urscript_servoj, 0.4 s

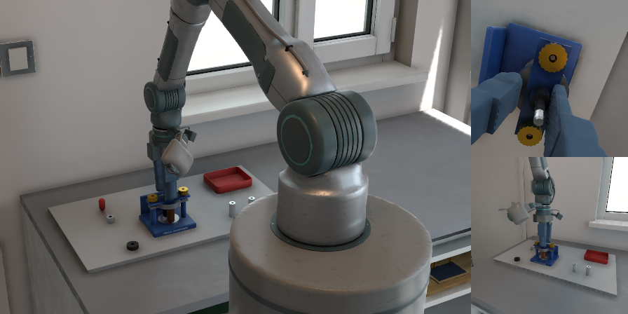R joints -4 57 94 0 31 -85, 601 40 104, -4 -1 -100, -100 1 4, 28. Torso joints 370. Base. Camera -915 680 977, 80 -43 -43, -47 -88 1
servoj([-0.0719, 0.9963, 1.6431, -0.0055, 0.5355, -1.4847])
rq_move(176)
set_torso([0.370])
set_base([0.000, 0.000, 0.0000])

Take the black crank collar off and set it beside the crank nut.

servoj([-0.0722, 0.9961, 1.6431, -0.0060, 0.5367, -1.4839])
rq_move(230)
set_base([0.000, 0.000, 0.0002])
